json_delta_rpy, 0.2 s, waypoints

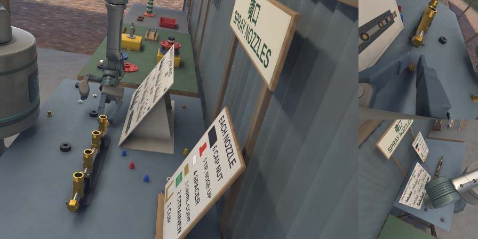R 384 9 847, -19 -83 -52, -98 14 13, 19. Base. Camera 317 -1025 1460, 29 83 -48, 96 -24 16

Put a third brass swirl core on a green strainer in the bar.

{"arm": {"position": {"x": 0.3, "y": 0.1, "z": -8.1}, "rotation": {"roll": 0.1, "pitch": -0.1, "yaw": 0.0}}}
